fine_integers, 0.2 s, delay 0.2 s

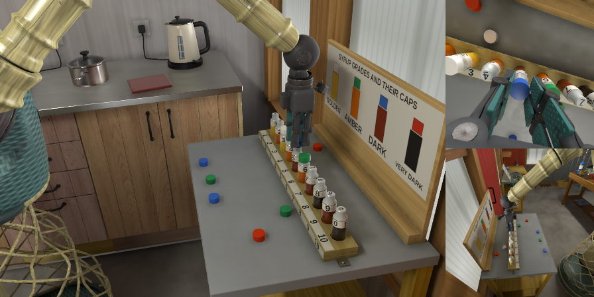R 774 -471 994, -1 1 -100, -39 -92 0, 26. Base. Camera 127 -1179 1497, 44 76 -49, 84 -53 -7
77398,-47112,99376,-30728,6269,101,2627,0,0,0

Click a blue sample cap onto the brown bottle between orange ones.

77333,-47219,96939,-30729,6276,94,48,-3,0,-1
